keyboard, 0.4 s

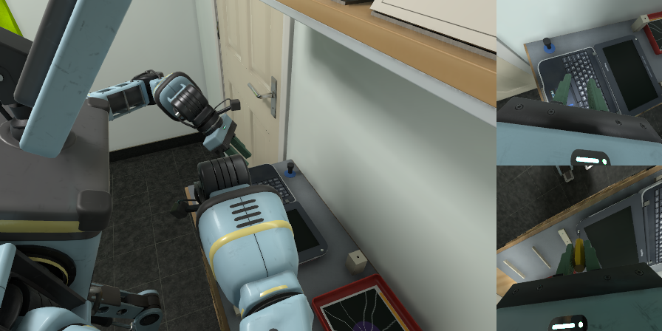R -49 521 339, 0 100 1, -13 -1 99, 19. L -27 517 642, 63 77 -12, -19 0 -98, 31. Base. Camera 663, -2 65 76, 100 3 0

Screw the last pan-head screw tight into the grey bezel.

R> f2 s1 q43 l1 x19
